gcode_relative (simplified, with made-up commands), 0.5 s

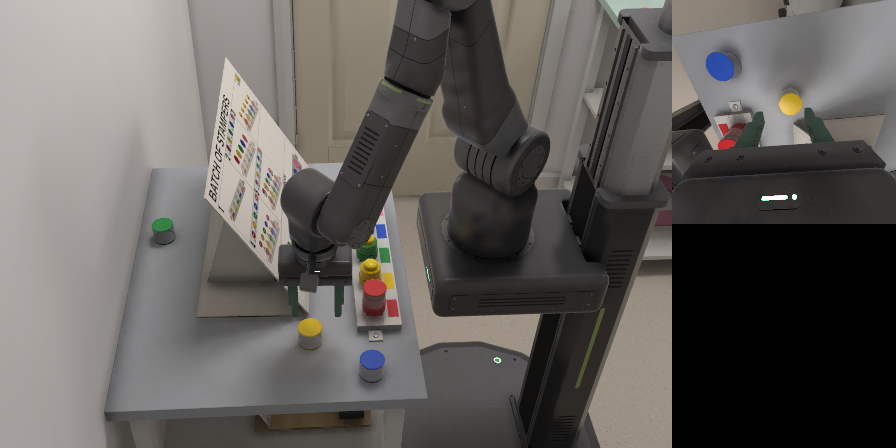R 374 181 77, 0 0 -100, 100 -3 0, 58. Base. Camera 385 1047 1013, -4 -75 -66, -100 5 0

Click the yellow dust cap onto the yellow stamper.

G91 G1 X9.2 Y3.9 Z-12.0 A-0.1 B0.2 C1.7 S57.8
